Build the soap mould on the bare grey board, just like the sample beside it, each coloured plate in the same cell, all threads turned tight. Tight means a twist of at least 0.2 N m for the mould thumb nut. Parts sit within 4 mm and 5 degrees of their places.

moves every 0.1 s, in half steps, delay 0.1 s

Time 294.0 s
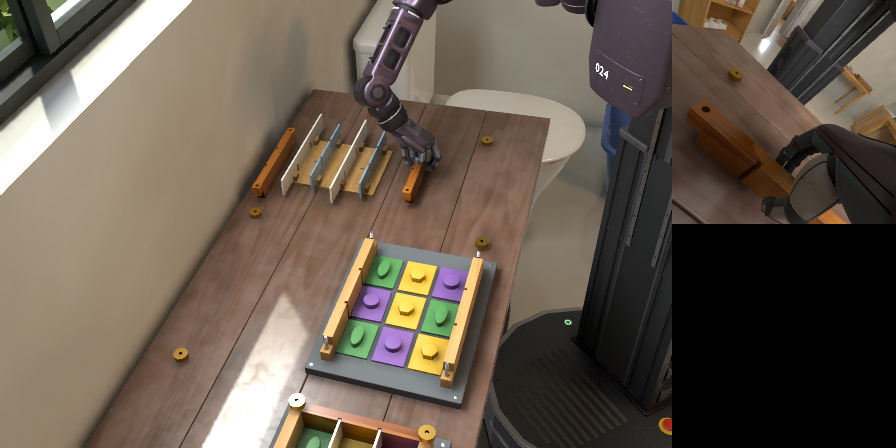C542 R527759584500600500595500469031t513517604i520561605m506561605r491534555l482533550e539671620

hold
hold
Rt500512500i500489500m499489500
Rt500504500i499498500m499498500
Rt500503500i499496500m500496500
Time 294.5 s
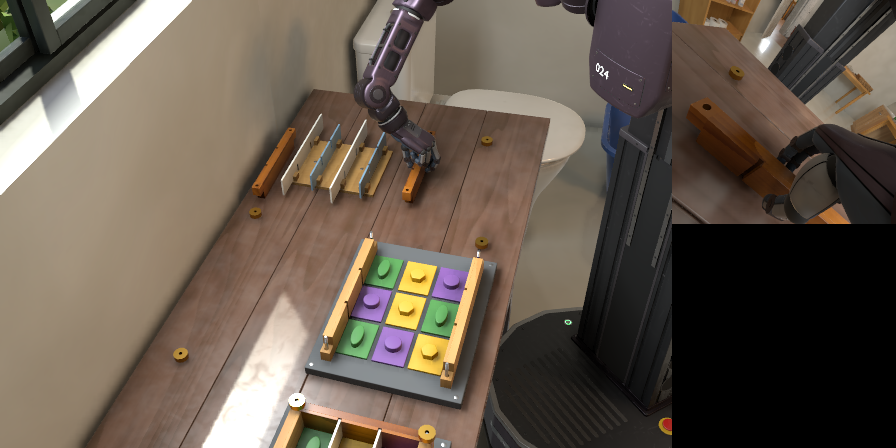C542 R527759584500600500595500469021t512522605i520556606m505556606r491534555l482533550e539671620

Rt500504500i500495500m500495500
Rt500504500i500494500m500495500
Rt500504500i500495500m500495500
Rt500505499i499497499m500498499
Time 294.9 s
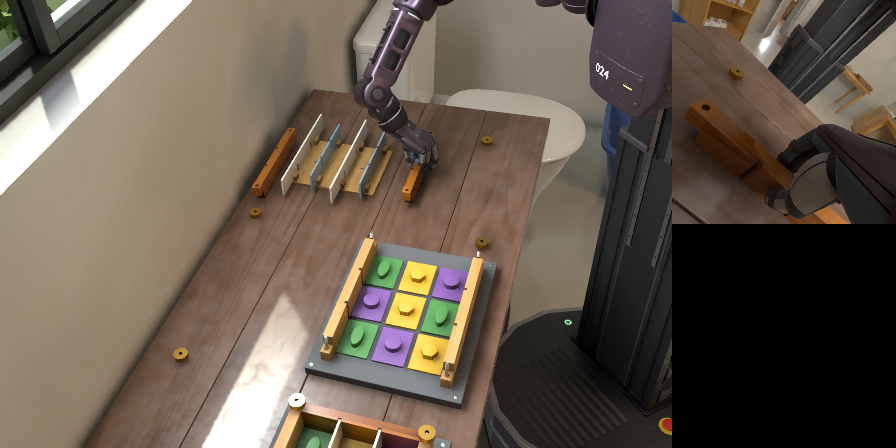C542 R527759584500600500595500469015t512524605i520552606m505553606r491534555l482533550e539671620

Rt501512496i499495498m500495497r500501498l500501499
Rt502519493i499492497m500493496r500500497l500500498
Ri499491497m499492496
Rt502518494i499490497m499491497r500500498l501500498
Rm499491496r500500498l501501498
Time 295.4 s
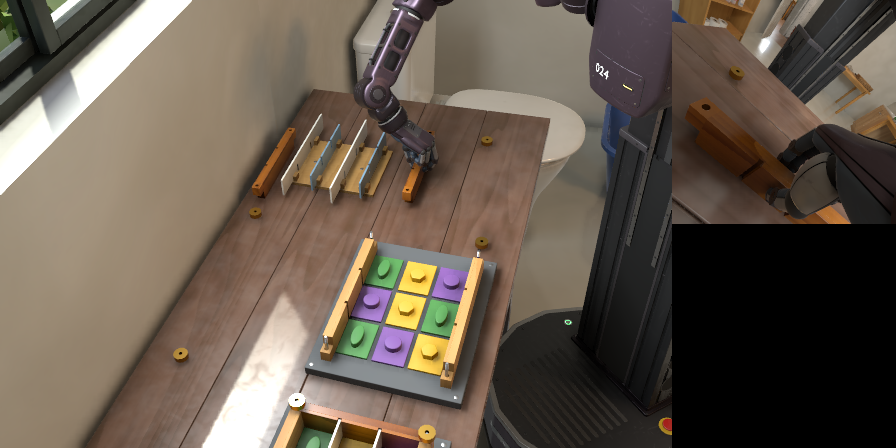C542 R527759584500600500595500468013t513526604i520552606m505552605r492534553l482533548e539671620

Rr500500498
Rr500500498l500500498
hold
R500498498r500500498l500500498
R501478496
R497456489500504500500
